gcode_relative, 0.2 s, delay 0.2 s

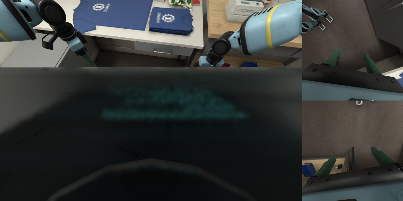R 444 -304 900, 0 0 -100, 0 100 0, 110. L 462 329 1009, 1 0 -100, 78 63 1, 70. Base. Head 0 69. Camera 72 0 1413, 36 0 -93, 0 -100 0

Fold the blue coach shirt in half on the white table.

T2 G91 G1 X-12.6 Y29.5 Z4.3 A-0.3 B-0.2 C-7.9 S59.9
